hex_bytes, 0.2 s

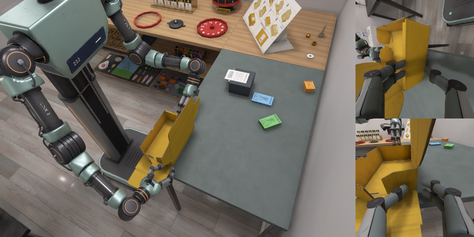R -151 906 392, 52 35 78, 84 -1 -55, 27, tips 0 -23 146, 12 21 147, -12 21 147. L -70 879 665, -35 67 -66, 31 74 59, 38, tips 0 28 145, 12 -27 146, -12 -27 146. Base. Camera 1764, -9 81 58, 99 11 0

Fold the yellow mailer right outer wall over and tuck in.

85679B8DD70B861866BC48008118018007EF8008007ED801810848845800800800B30800800800800800800800800800800800800
